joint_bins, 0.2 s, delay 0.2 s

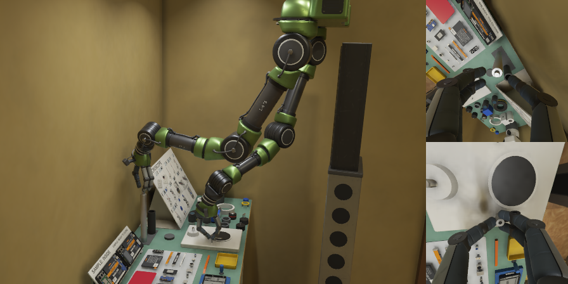R joints -54 15 54 -26 -47 -129, 376 142 831, -16 -6 -99, -95 -28 16, 2, tips 0 -9 143, 12 10 146, -12 9 145. L joints 1 22 78 20 -67 146, 651 203 1028, -4 2 -100, 87 -50 -5, 38, tips 0 28 146, 12 -27 147, -12 -27 147. Torso joints 832. Base. Camera -105 1579 1591, 31 -92 -23, -95 -32 3

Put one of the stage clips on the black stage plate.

128 130 122 126 132 130 0 128 128 128 128 128 128 128 128 128 128 128 128 128 128 128 77 128 128 128 128 128 128 128 128 128 128 128 128 128
